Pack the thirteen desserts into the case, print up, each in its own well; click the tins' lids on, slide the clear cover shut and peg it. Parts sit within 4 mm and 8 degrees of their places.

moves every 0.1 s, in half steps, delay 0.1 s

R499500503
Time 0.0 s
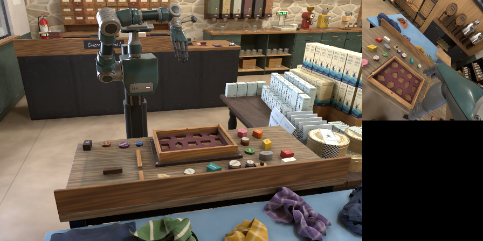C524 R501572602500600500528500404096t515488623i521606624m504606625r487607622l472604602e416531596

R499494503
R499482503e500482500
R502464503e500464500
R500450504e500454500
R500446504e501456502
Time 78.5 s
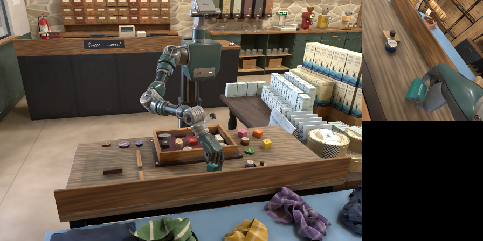C524 R536663505501600499570498429026t515517624i516573625m506544566r490540559l479539553e465623586

R478426553500476500500e449476507
R465456582500466500500m500501498r499501499l500501499e430488523
R456480598500462500500e421496535
R455494604503462501500
R455500604503462501500r500501499l500501500
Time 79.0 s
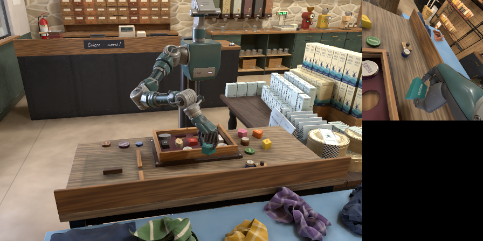C524 R529648520501600498585498447026t515517624i516573625m506544563r490542557l479541551e450619589

R456500603503462501500
R456500603502462499500
R455500604502462499500
R454500602503462501500
R454498602503462501500t503526494
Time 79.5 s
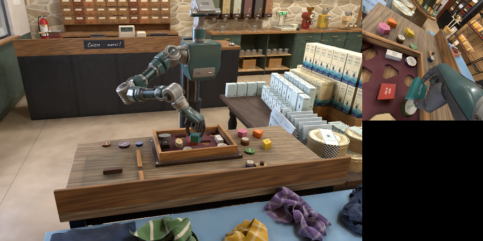C524 R517648547501600498597498478026t515517624i516573625m506545563r490543556l478542551e431617602

R456500603503462501500
R455506601502464499500
R460524593502464499500
R467542578501466502500
R480550549501478502500
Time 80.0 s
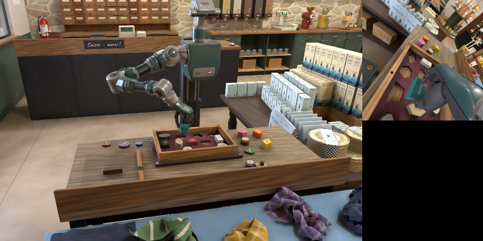C524 R505650572501600499599499511027t515517624i516573625m506545563r490543556l478542551e416607616

R491544524503490501500
R498526508
hold
R502500503
R502500503
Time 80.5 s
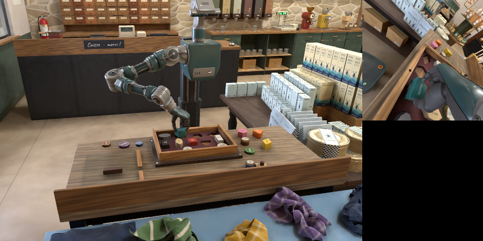C524 R502659579501600500598499521027t515517624i516573625m506545563r490543556l478542551e414606620

hold
hold
hold
R500500500t504527493
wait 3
R504508502496502500500t501526494i502474493
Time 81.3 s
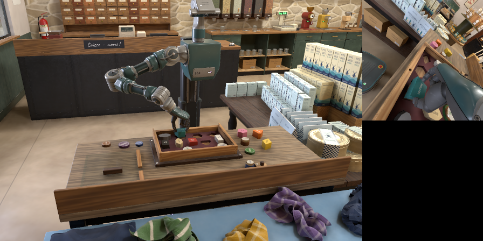C524 R502659578501600500598499521026t517518624i516574625m506545563r490543556l478542551e414606620

R504516502493502500500
R502522503
R502524503
R502516503t501524495i504476494
R502506503t501523495i504477494
